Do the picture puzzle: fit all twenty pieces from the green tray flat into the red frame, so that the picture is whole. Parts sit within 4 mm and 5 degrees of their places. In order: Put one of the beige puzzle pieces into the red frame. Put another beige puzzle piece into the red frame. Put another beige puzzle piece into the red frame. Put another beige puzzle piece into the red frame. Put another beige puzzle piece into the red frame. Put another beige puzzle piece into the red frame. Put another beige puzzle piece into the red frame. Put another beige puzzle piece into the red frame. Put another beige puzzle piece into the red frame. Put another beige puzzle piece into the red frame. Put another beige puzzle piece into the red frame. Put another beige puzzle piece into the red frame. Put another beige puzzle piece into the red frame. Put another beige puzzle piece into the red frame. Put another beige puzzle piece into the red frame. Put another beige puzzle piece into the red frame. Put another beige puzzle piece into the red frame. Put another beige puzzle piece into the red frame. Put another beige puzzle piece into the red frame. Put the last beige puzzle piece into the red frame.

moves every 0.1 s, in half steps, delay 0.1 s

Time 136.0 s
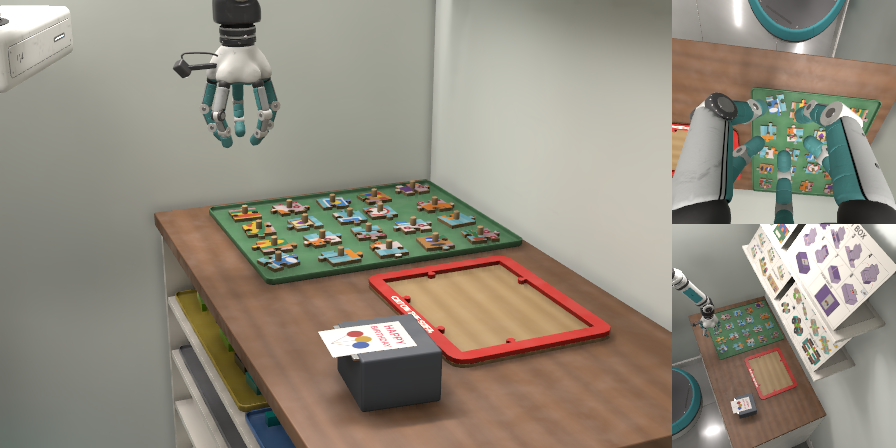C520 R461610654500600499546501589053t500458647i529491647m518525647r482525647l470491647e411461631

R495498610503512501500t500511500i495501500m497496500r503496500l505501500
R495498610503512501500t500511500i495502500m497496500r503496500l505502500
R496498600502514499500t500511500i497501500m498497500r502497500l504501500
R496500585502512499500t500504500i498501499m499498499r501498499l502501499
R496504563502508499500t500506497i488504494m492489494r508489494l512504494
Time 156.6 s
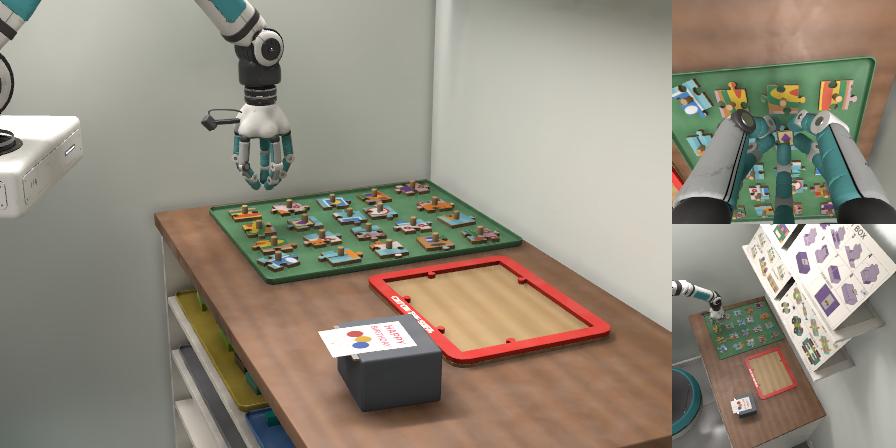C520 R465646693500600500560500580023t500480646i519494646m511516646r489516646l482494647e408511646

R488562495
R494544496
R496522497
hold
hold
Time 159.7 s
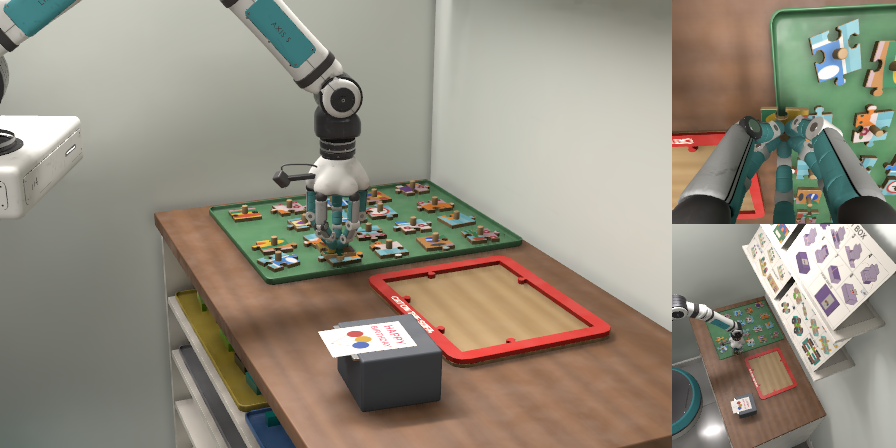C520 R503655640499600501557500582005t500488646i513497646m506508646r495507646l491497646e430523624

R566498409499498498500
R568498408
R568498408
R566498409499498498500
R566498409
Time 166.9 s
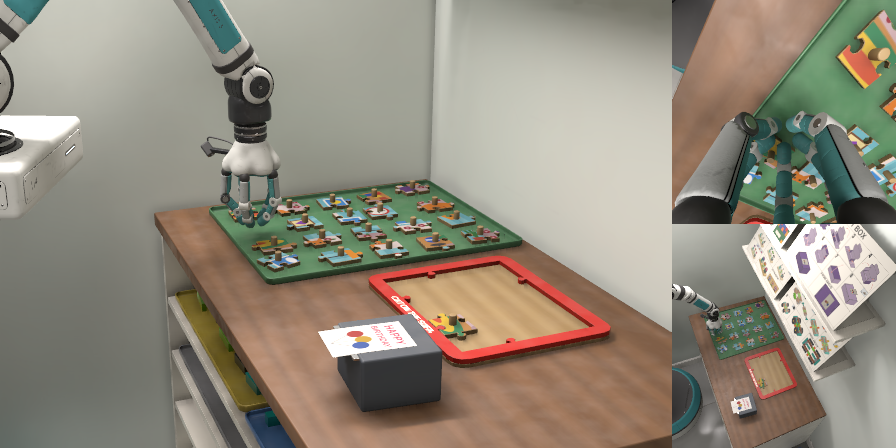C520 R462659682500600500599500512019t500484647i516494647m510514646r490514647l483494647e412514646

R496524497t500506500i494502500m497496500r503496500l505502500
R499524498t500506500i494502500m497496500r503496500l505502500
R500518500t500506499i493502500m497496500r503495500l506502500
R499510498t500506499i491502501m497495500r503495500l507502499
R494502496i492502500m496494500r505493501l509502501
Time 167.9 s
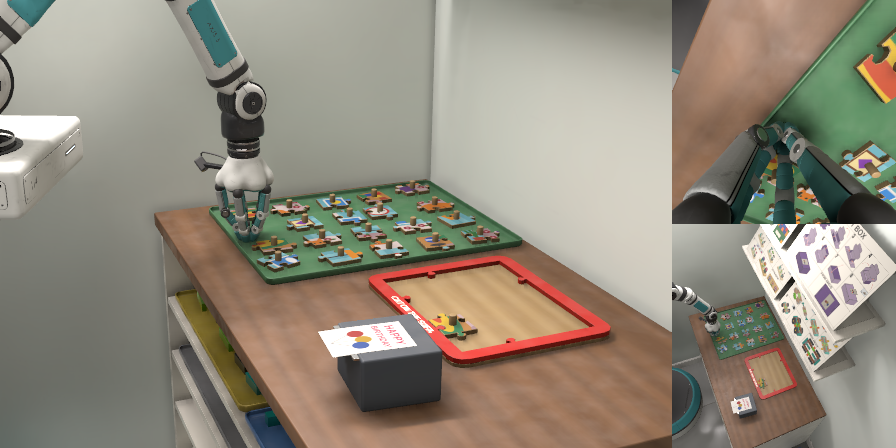C520 R458665680500600500599500512006t500491649i508499651m507511650r495509650l491498650e414517648

R437506473t500509494i487503493m492487491r508487492l513503493
R435506472t500515490i477506486m487480485r513480485l522505486
R436506474t500521486i468508479m482473478r517473478l530507479
R437506473l530507479
R439506472
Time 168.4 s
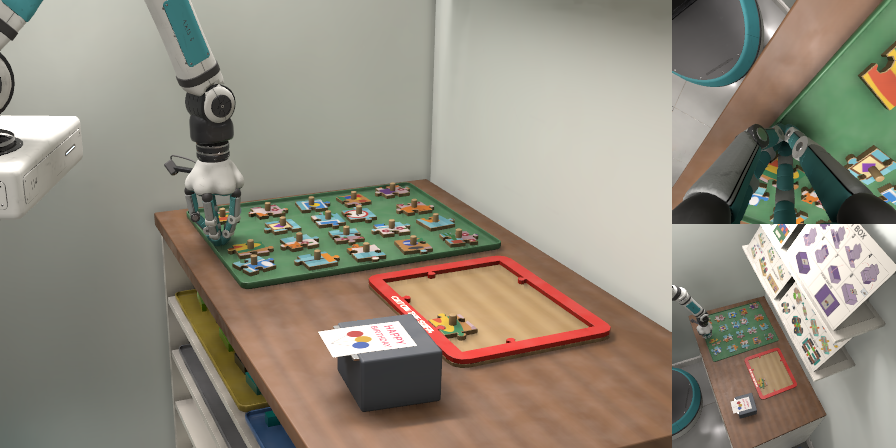C520 R444665675501600500599499512004t500494647i506501650m506511649r496509649l492500650e408512646

R440504474r516475479
R446504478
R454504480
R465504484
R474504488
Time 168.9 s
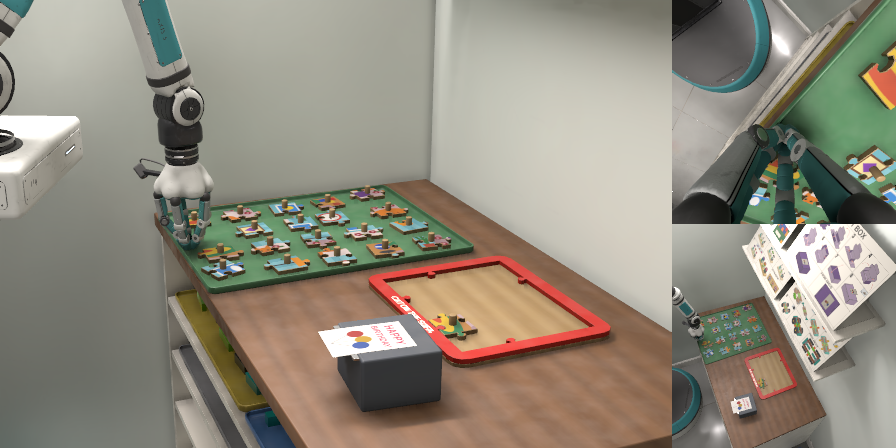C520 R431666670500600500599500512003t500494647i506501650m506511649r496509649l492500649e403508646

R487502493
R498496496
R504484498
R507466501t500520487
R513456496
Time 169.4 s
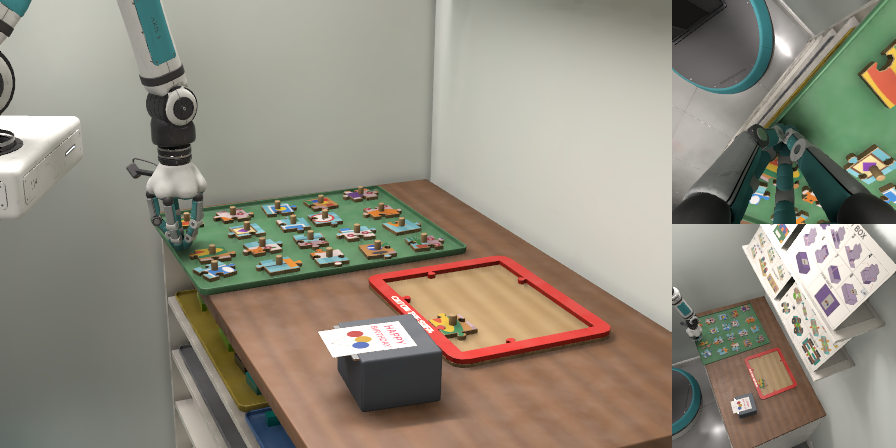C520 R429664669500600500599500512003t500493647i506501650m506511649r496509649l492499650e401507645

R523456488
R533464481
R541474475
R531484478
R514494488m484474479r517475479l529508479
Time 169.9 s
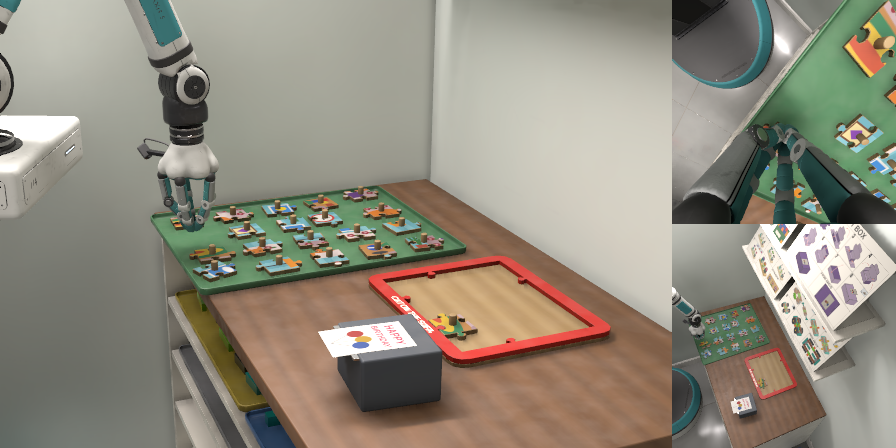C520 R437655666500600500599500512003t500493648i506500650m506510649r496509649l492499650e398502637

Rt500513492i480505488m490482487r512482487l520506488
Rt500506496i491503495m496489494r507490494l509503495
Rt500505497i493503496m497491495r506492495l507503496
Rt500505496r507491495 B501500505
B505501517
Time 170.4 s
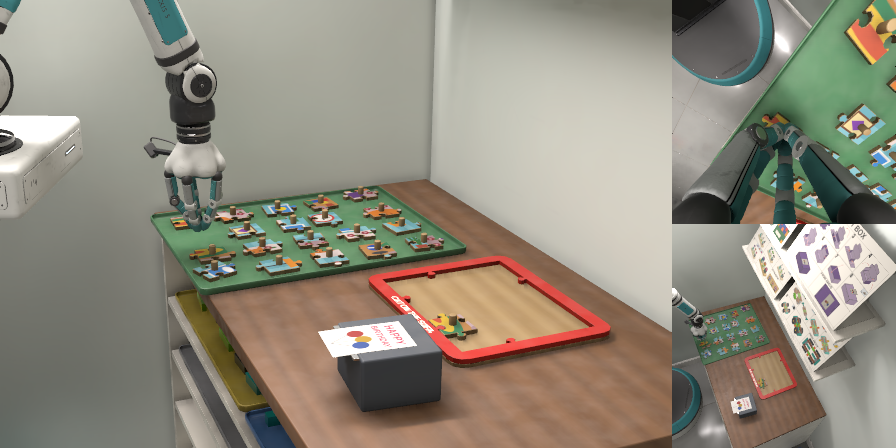C520 R439654665500600500599500512005t500492648i508500651m507511649r496509649l491498650e399502636

Ri492504496m495490495 B510503533
Rm494490495l507504496 B515504548
Rt500506497m494490494r507491494 B518505559
Ri492504496m493490494r508491494 B520505566
Ri493504496l507504496 B521505569
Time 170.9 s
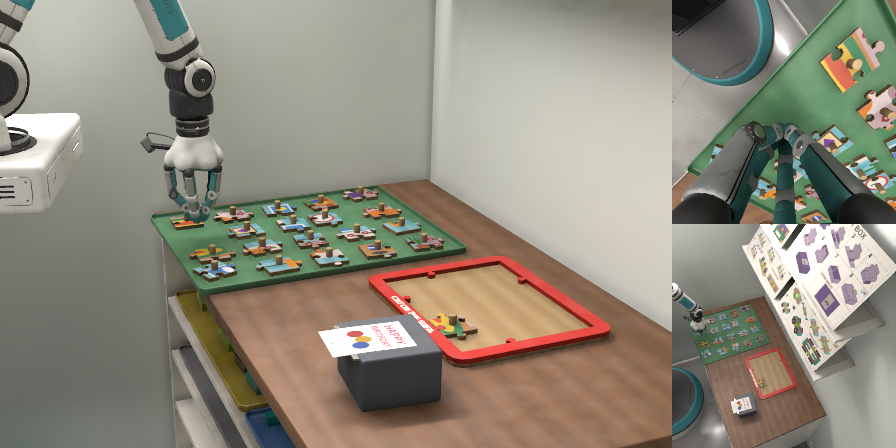C520 R436654678500600500597500525006t500491647i508499651m508511650r496509650l491498650e401502645

Rt500505496 B520505568
Rr507491494 B518505562
Rm492491494l506504495 B515504551
Ri494504497l506504496 B511503537
Rr506492494 B506502521
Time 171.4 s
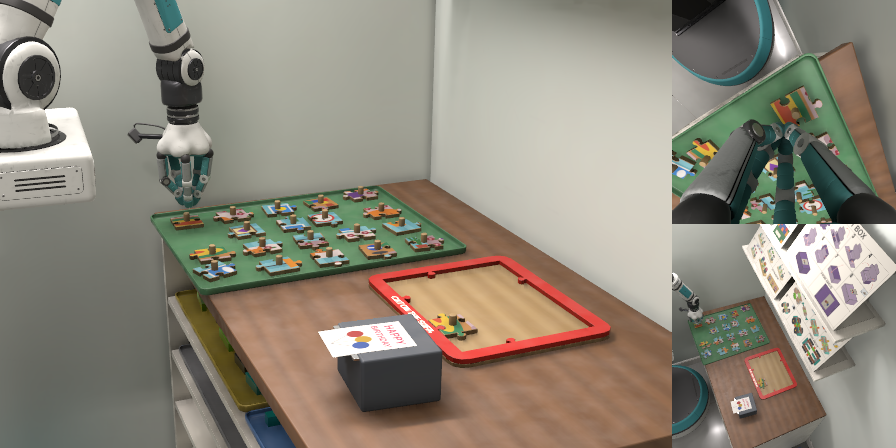C520 R428654700500600500588500547006t500490647i508499651m508511649r496508650l491498650e402502659

Rl506504496
Ri495504495
Ri495504496r506492495l505504496
Rt500505497
Ri495504497r505492495l505504497
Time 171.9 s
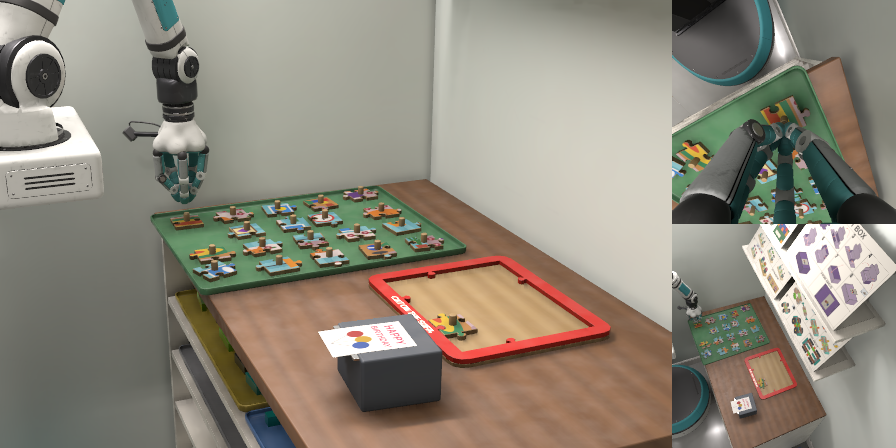C520 R426654703500600500587500550005t500491646i508499650m508511649r496508649l490498649e401502661

R499498498i496504497m492491495
hold
Rm491491495r505492495l505504497
Rt500504497i496504497m491491494
hold
R501500497500496500500t500502498i498504498m492492494r505494495l503504497
R504500498500490500500t500495499i506501500m496498496r500499497l495502498
R504502498500482500500t500488500i515498499m500504497r495506498l487499498
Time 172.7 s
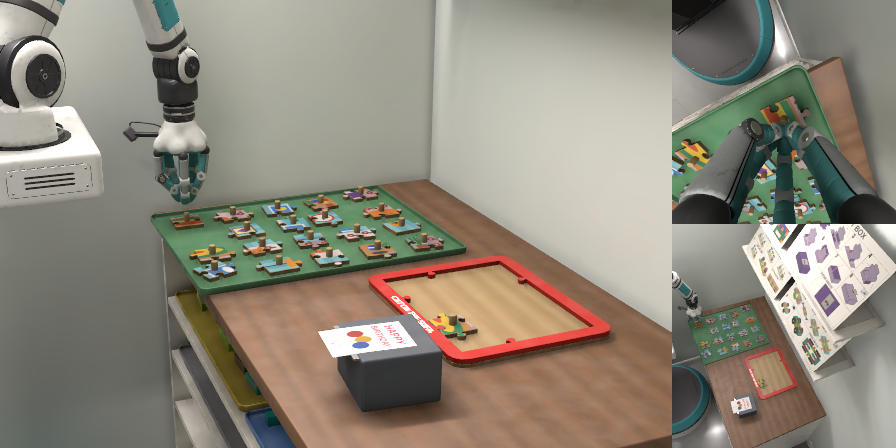C520 R427654703500600500586500552005t500490646i509499649m507510650r495508649l489498649e401502661

R501506497500474500500t500486500i520497500m502506497r494508498l485498498
R501508497502468499500t500491500i513498498
R502506499502466499500t500497500i505498498m503503500l495498500
R501506497500468500500i499498498l500499500
R499506498500470500500t500502500i498498499m502500500l503499500
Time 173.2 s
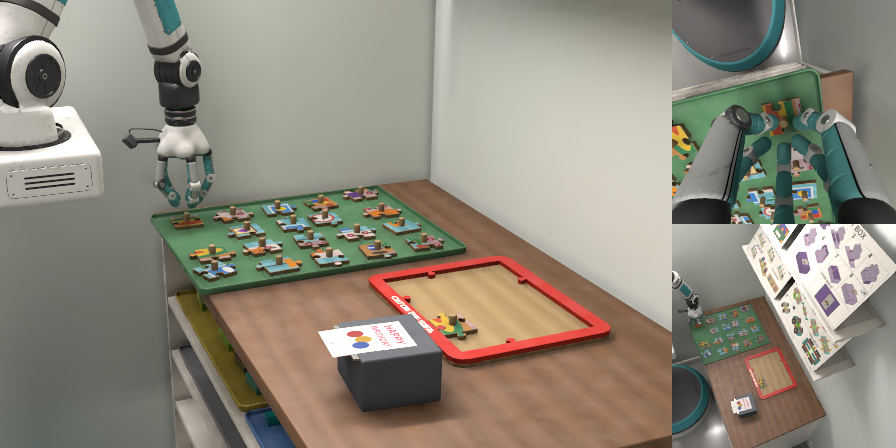C520 R427656703500600500569500572024t500477645i525496647m509516646r489516647l475496647e402503662

R499506498500476500500t500502501i498499500l503499500
R499506498500484500500i498499500l503499500
R499506498500492500500i497500500m501501500
Rt500501500l502500500
Ri498500500
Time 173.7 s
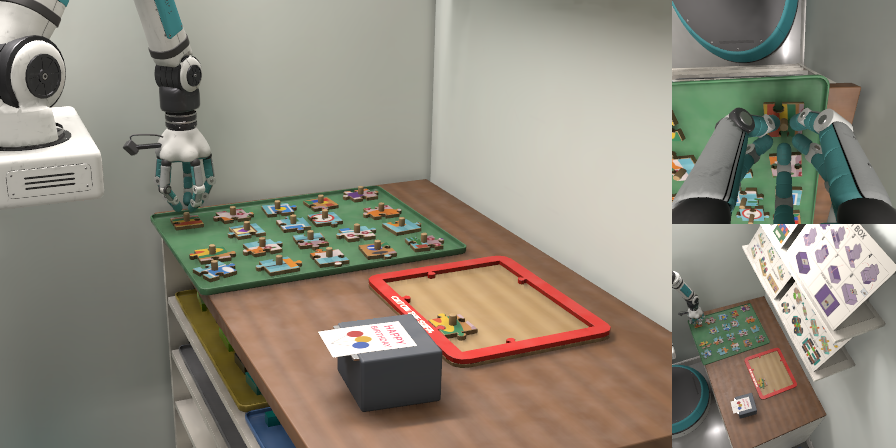C520 R427658703500600500557500582024t500479646i522494647m510516646r488516647l478494647e403504664

Rm501500500
Rl501500500
R501510497t500502500i497500500m499497500r502497500l503500500
R501534497t500504500i496501500m498496500r503496500l505501500
R499538498t500504500i495501500r503496500l506501500
Rt500504500i495501500m497496500r503495500l506501500
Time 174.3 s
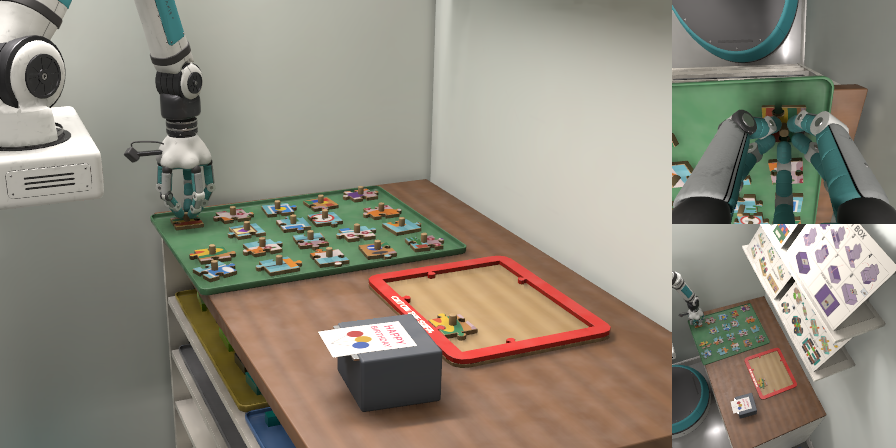C520 R427663703500600499557501582019t500482646i518495647m510514647r490514647l482495647e405506667

Rt500504500i495501500m497496500r503495500l506501500
Rt500504500i495501500m497496500r503495500l506502500
Rt500504501i495502500m497496500r504495500l506502500
Rt500499500i499500499r501499499l502501499
R499494498t500506496i490503494m494492494r506491493l510504493
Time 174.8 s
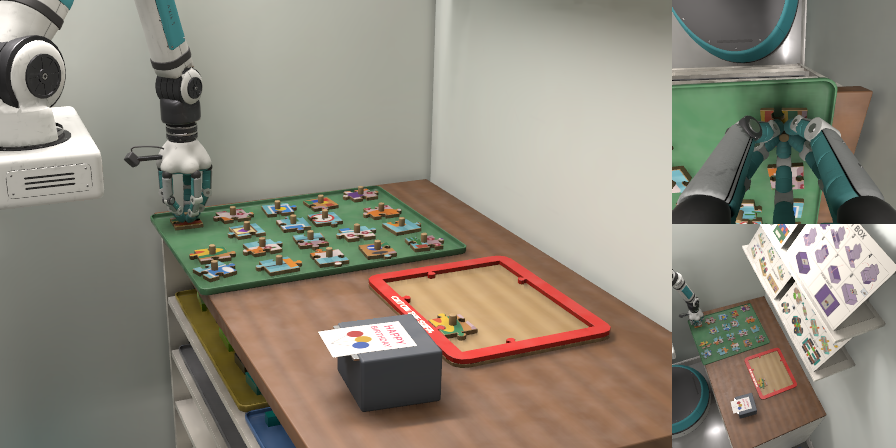C520 R427664703500600500557500582009t500486648i513496648m507510648r493509648l488496648e406508668

R499490498t500512492i482506488m489485488r512484487l519506487
R505476493500502500500t500517490i476508483m485480482r515479482l525509482
R513460485500508500500t500516490
R530456467500518500500
R555466445500526500500
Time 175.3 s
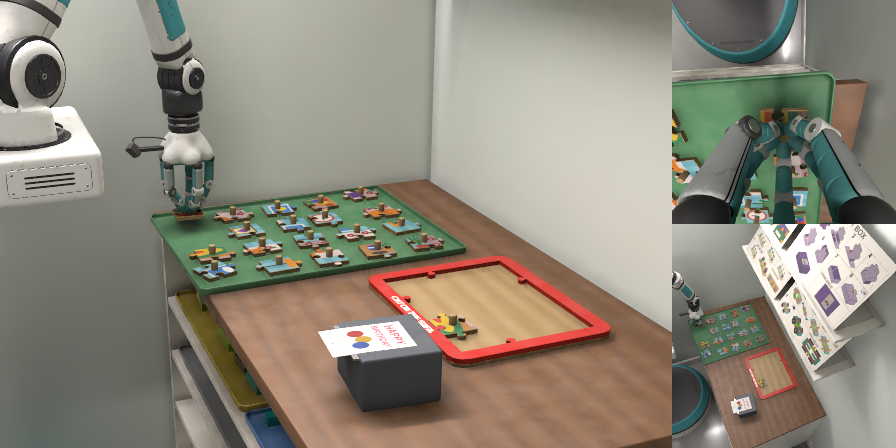C520 R429658701500600500560500580006t500488646i512496646m507508646r494508646l490496647e405505664

R572480430500528500500
R579492425500530500500
R580498422500530500500
R580498422499530498500
R580498422499530498500
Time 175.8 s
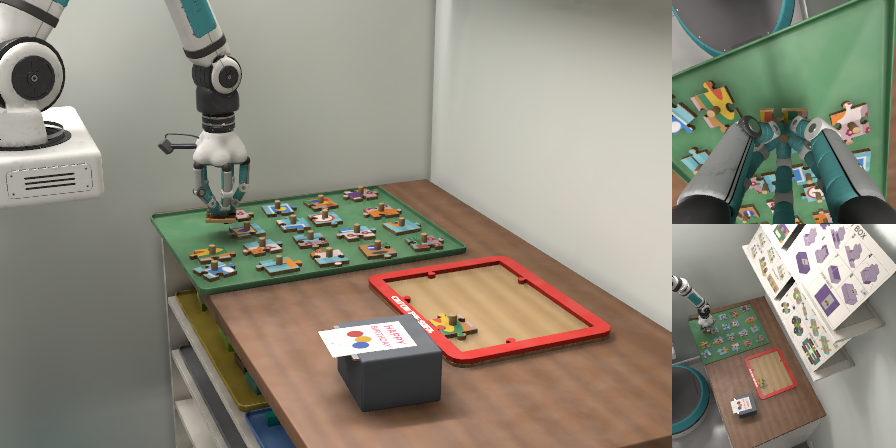C520 R449654682499600501579500561006t500488646i512497646m507508646r494508646l490496647e412502652

R580500422499530498500
R580500422499532498500
R580500424497532499500
R580498424497530499500
R580498422499530498500
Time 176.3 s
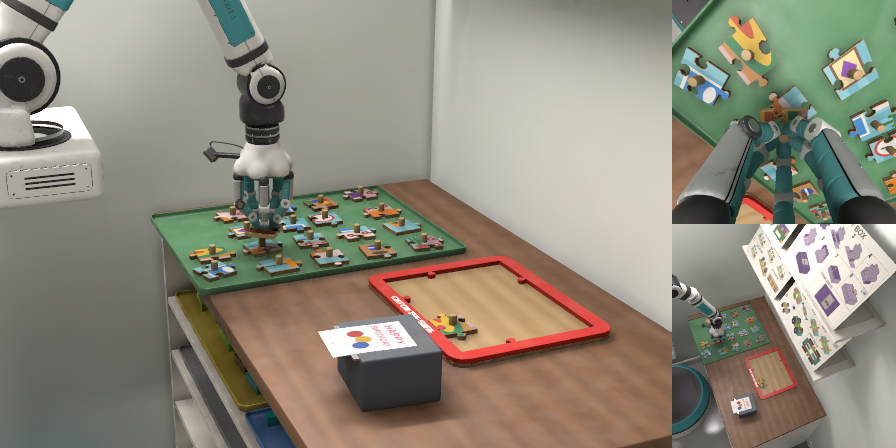C520 R471654662499600500593501536006t500488646i512497646m507508646r494508646l490496647e422504643

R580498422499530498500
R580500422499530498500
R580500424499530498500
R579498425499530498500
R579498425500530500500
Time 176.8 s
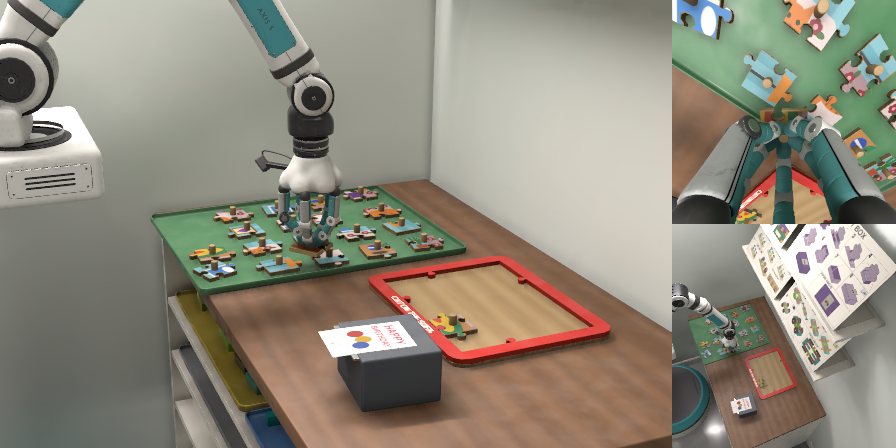C520 R492654642500600501600500508006t500488646i512497646m507508646r494508646l490496647e432509633

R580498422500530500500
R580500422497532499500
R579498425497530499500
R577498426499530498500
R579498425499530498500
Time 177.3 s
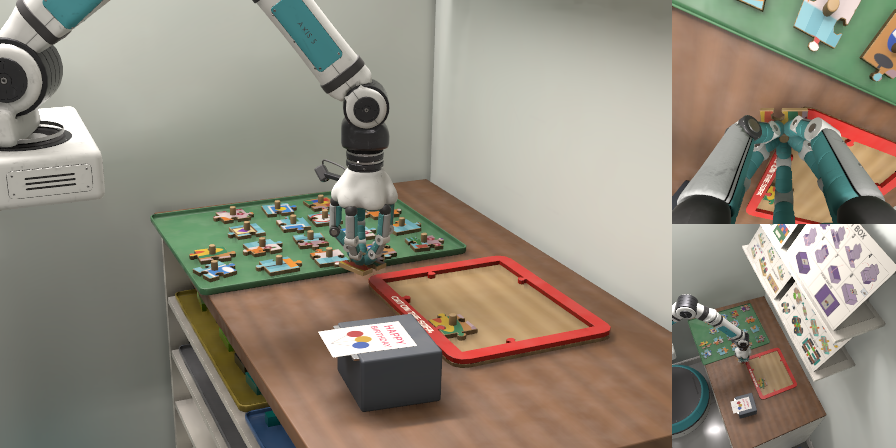C520 R514654622499600500598501480006t500488646i512497646m507508646r494508646l490496647e442517623

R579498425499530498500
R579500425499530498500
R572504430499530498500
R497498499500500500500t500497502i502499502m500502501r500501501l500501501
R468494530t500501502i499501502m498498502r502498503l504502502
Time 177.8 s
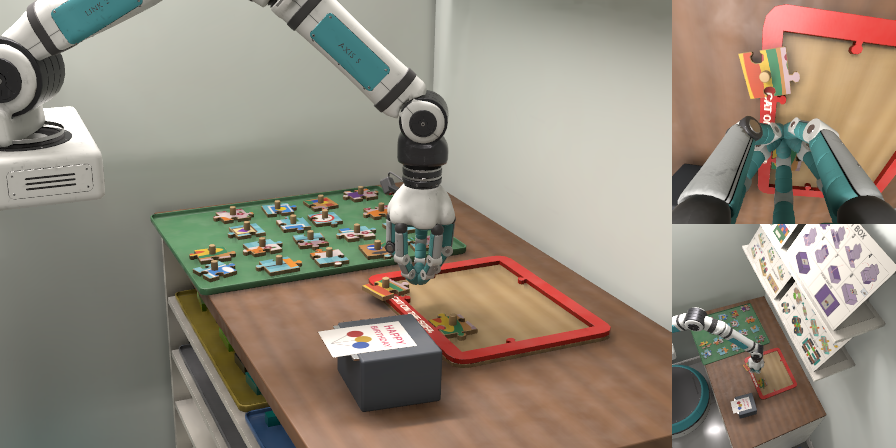C520 R534655603500600500590501455002t500490644i508497645m505507645r495506646l492496646e452531614

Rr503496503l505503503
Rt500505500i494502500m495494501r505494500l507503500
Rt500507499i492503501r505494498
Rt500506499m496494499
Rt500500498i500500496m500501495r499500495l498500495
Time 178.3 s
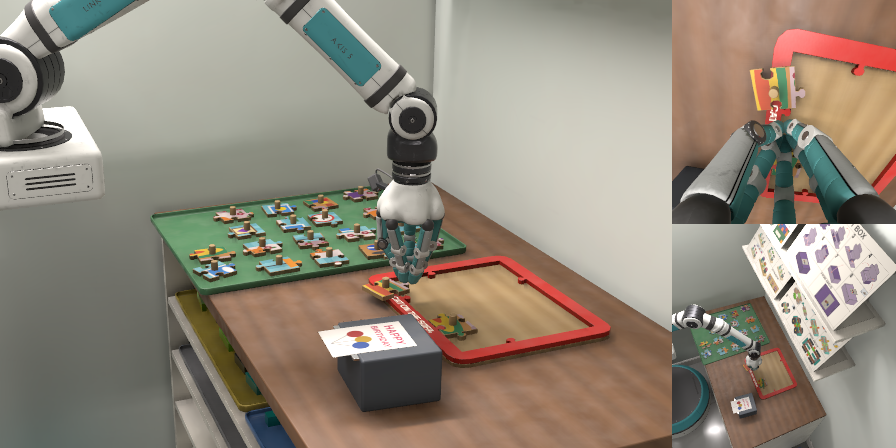C520 R529655608499600500592501461006t500489649i510497651m506509651r494509652l492497651e450528615

Rt500495499i504499495m502503495r497502495l494498496
Rt500493498i511497497m506508497r494508497l490497497
Rt500492499i508497497m505507498r496506497l491497497
Rt500495499i506498499
hold
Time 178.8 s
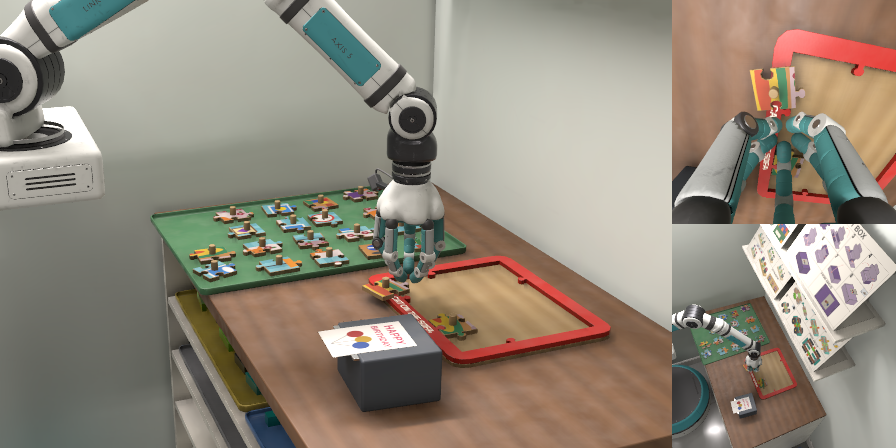C520 R529654608500600500592501461021t500482647i517494647m510515647r489515647l483495647e450528616

Rr499501500
R493498504499498498500
R486498512499496498500
R475498521500494500500
R466500530500492500500
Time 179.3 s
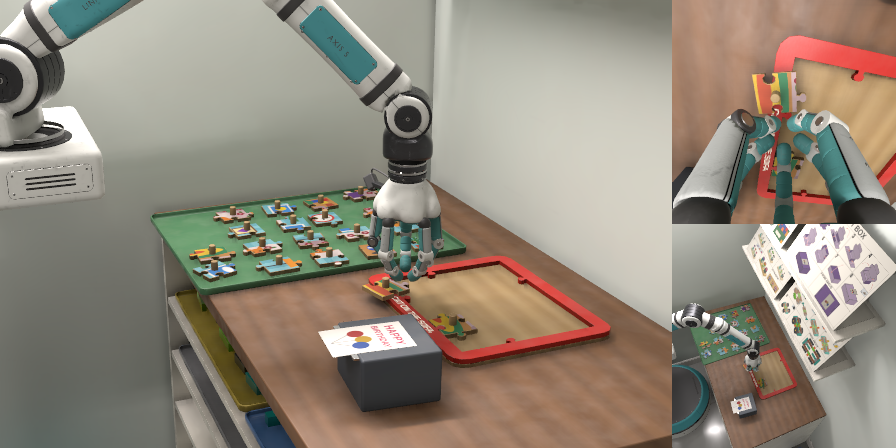C520 R527654609500600500593500463024t500480646i519494646m511516647r489516646l481494646e450526616

R464502531500492500500
R470504526500494500500
R482506513
R491502504
hold
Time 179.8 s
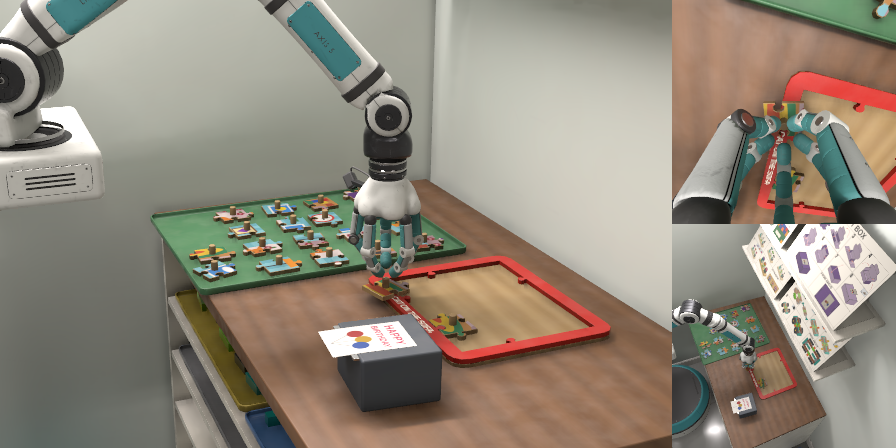C520 R521656616500600500595500468024t500480646i519494646m511516647r489516646l481494646e447523619

hold
Rm500499500
R500514500t500503500i497501500m498496500r502497500l503501500
R500536500t500505500i496502500m497496500r503496500l504501500
R500536500i495502500m497496500r503496500l504501500
R497516499t500505500i495502500m497495500r503496500l504501500
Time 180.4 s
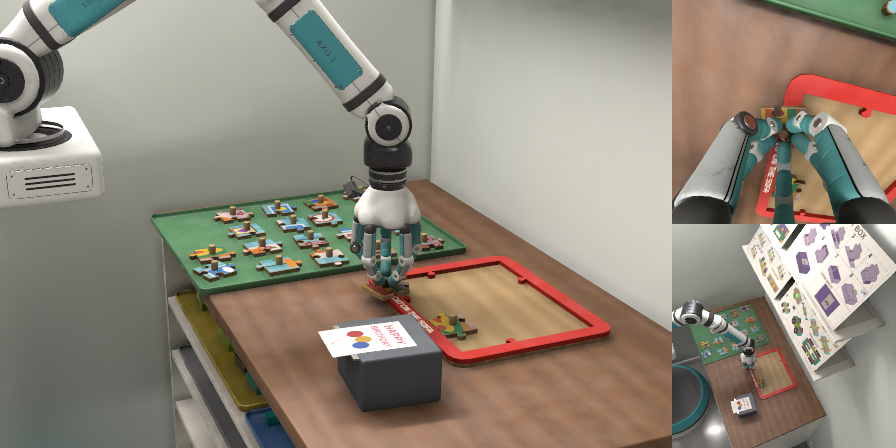C520 R521661616500600500595500468017t500484646i516495647m510513647r490513647l484495646e448525619

Rt500505500i495501500m497495500r503496500l504501500
Rt500505500i495501500m497495500r503496500l505501500
Rt500500499i495502500m499498499r503495500l505502500
Rt500500499i494502499m499499499r500499499l503501500
R497494499t500506497i493502495m494493495r505493495l506502496
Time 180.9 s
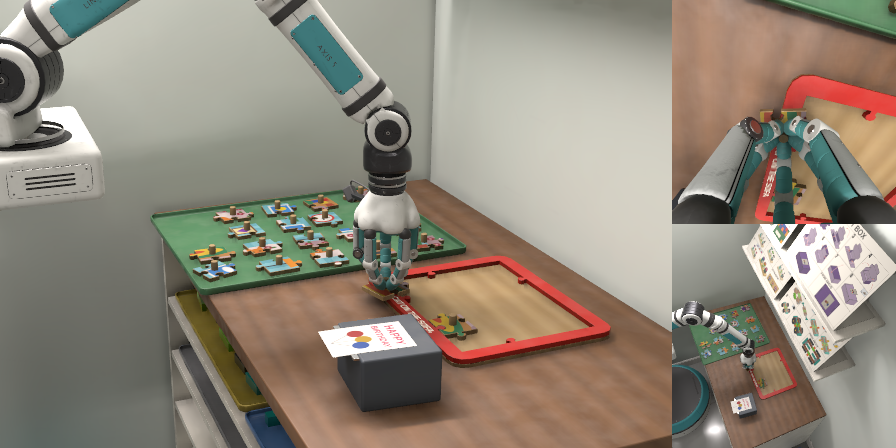C520 R521661616500600500595500468010t500487647i512496648m508510648r493510648l488496648e449526619

R497488499t500513494i484505489m489485490r510486489l515505490
R507476492500502500500t500518490i477508482m484479483r515479483l523508483
R518466482500506500500t500518489i477508483m485479482r515479482l523508483
R530468470500510500500m485479482
R540478460500514500500
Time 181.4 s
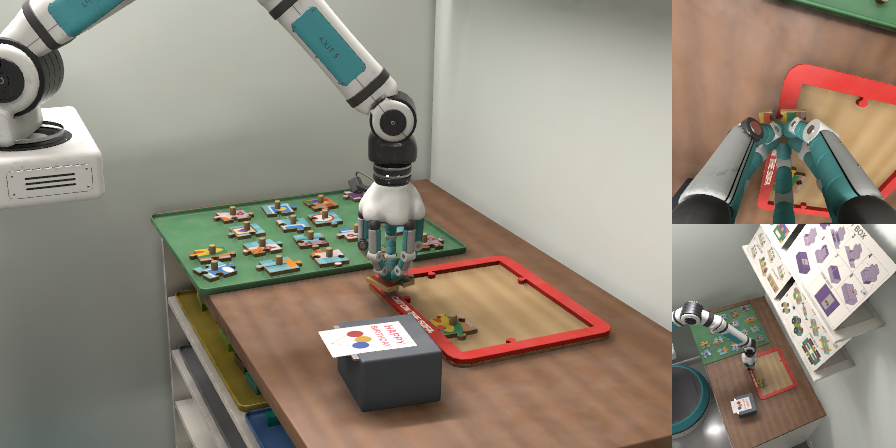C520 R523656613500600500594500465006t500489646i510497646m506508647r493509647l489496646e448524618

R546492457500518500500
R546498457500520500500
R543506456500518500500
R543512456500516500500
R533520468500512500500
